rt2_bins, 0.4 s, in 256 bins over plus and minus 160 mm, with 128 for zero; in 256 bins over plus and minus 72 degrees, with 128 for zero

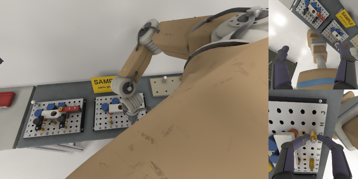R 196 -195 53, 0 0 -100, -73 68 0, 15, tips 0 -16 146, 0 16 146. L 402 77 527, 0 0 -100, 0 -100 0, 126, tips 0 75 146, 0 -74 147. Base. Head -49 60. Camera 59 -52 723, 33 -37 -87, -75 -66 0

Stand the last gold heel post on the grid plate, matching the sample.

0 128 128 127 128 128 128 216 128 116 132 128 143 133 128 128 128 128 128 128 0 128 128 128 128 128 128 128 128 128 128 128
